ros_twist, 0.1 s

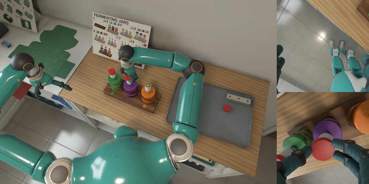R 474 -92 223, 13 5 -99, -84 -52 -13, 32, tips 0 -26 145, 12 22 146, -12 24 146. L 397 272 341, 0 0 -100, 0 -100 0, 126, tips 0 75 145, 12 -74 147, -12 -74 147. Base. Camera -80 -97 1088, 46 -3 -89, -19 -98 -7

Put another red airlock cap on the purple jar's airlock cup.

right_twist: {linear: {x: 0.008, y: -0.002, z: -0.017}, angular: {x: -0.05, y: 0.24, z: 0.00}}
right_gripper: {position: 0.017}
right_thumb: {thumb_x: 0.000, thumb_y: 0.000, thumb_z: 0.000}
right_index: {index_x: 0.000, index_y: 0.000, index_z: 0.000}
right_middle: {middle_x: 0.000, middle_y: 0.000, middle_z: 0.000}
left_twist: {linear: {x: 0.000, y: 0.000, z: 0.000}, angular: {x: 0.00, y: 0.00, z: 0.00}}
left_gripper: {position: 0.126}
left_thumb: {thumb_x: 0.000, thumb_y: 0.000, thumb_z: 0.000}
left_index: {index_x: 0.000, index_y: 0.000, index_z: 0.000}
left_middle: {middle_x: 0.000, middle_y: 0.000, middle_z: 0.000}
cmd_vel: {linear: {x: 0.000, y: 0.000}, angular: {z: 0.00}}
